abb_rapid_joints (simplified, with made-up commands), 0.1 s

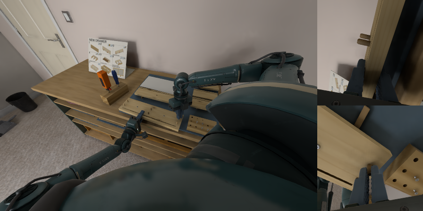R joints 80 85 -102 118 -93 78 47, 302 -378 77, -17 5 -98, -25 -97 -1, 6. L joints 52 -5 -106 56 -91 -32 66, 472 -244 44, 49 -87 0, 0 0 -100, 18. Torso joints 468. Base. Head -40 46. Camera 90 -51 547, 53 -45 -72, -64 -77 0
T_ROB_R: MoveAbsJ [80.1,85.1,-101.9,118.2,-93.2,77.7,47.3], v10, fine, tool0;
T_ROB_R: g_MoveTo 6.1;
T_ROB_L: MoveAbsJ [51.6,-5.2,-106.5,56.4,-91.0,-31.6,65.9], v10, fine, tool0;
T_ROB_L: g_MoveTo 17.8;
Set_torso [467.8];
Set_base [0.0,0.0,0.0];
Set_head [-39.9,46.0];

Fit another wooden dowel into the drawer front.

T_ROB_R: MoveAbsJ [79.9,85.1,-102.1,118.1,-93.3,77.3,47.2], v20, fine, tool0;
T_ROB_R: g_MoveTo 0.0;
T_ROB_L: MoveAbsJ [51.6,-5.2,-106.4,56.4,-90.7,-31.4,65.6], v30, fine, tool0;
T_ROB_L: g_MoveTo 0.0;
Set_base [-0.2,0.0,0.0];
